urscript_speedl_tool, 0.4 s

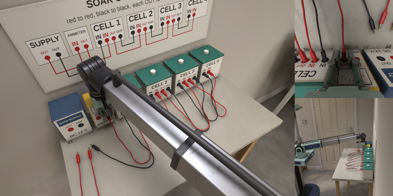R -189 556 451, 0 100 0, -88 0 -47, 22. Base. Camera 629, -4 72 70, 100 6 0

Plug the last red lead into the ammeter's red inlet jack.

speedl(in_tool([0.015, 0.002, -0.027, 0.00, 0.00, 0.00]), a=5)
rq_move(208)
set_base([-0.001, 0.000, 0.001])
